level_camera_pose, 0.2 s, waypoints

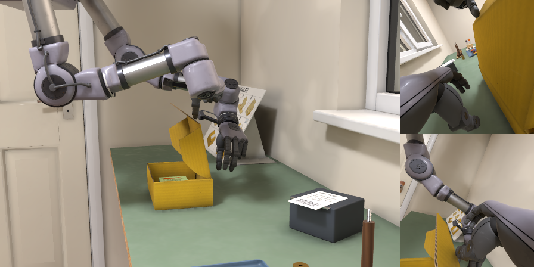R -5 128 1259, -12 75 65, 29 -60 75, 51, tips 15 14 124, 24 80 125, 5 80 126, -11 40 66, -27 37 60. L 63 309 1319, -17 95 -27, -30 21 93, 62, tips 15 -8 124, 24 -85 125, 5 -85 125, -11 -40 66, -27 -38 59. Base. Camera 1180, 0 16 99, 100 1 0
R499532565488575565529440575051t500500500i500500500m500500500r500500500l500500500 L516577580483595473470521593062t500500500i500500500m500500500r500500500l500500500 B500500500

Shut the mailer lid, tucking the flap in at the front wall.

R494533563489573567528438573052t500499500i500499501 L516577579483595473470521593062l500500499
